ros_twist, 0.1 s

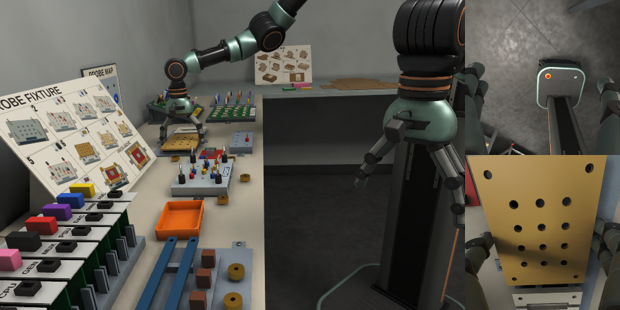R 451 -571 27, 0 0 -100, 74 -67 0, 113, tips 0 -66 146, 12 64 147, -12 64 147. L 484 182 114, 0 0 -100, 0 -100 0, 126, tips 0 75 145, 12 -74 147, -12 -74 147. Base. Camera 941 367 348, -56 -75 -35, -79 61 -5

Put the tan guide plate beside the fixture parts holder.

right_twist: {linear: {x: 0.001, y: 0.000, z: 0.008}, angular: {x: 0.00, y: 0.00, z: 0.00}}
right_gripper: {position: 0.122}
right_thumb: {thumb_x: 0.000, thumb_y: -0.030, thumb_z: 0.000}
right_index: {index_x: 0.000, index_y: 0.034, index_z: -0.001}
right_middle: {middle_x: 0.000, middle_y: 0.034, middle_z: -0.001}
left_twist: {linear: {x: 0.000, y: 0.000, z: 0.000}, angular: {x: 0.00, y: 0.00, z: 0.00}}
left_gripper: {position: 0.126}
left_thumb: {thumb_x: 0.000, thumb_y: 0.000, thumb_z: 0.000}
left_index: {index_x: 0.000, index_y: 0.000, index_z: 0.000}
left_middle: {middle_x: 0.000, middle_y: 0.000, middle_z: 0.000}
cmd_vel: {linear: {x: 0.000, y: 0.000}, angular: {z: 0.00}}
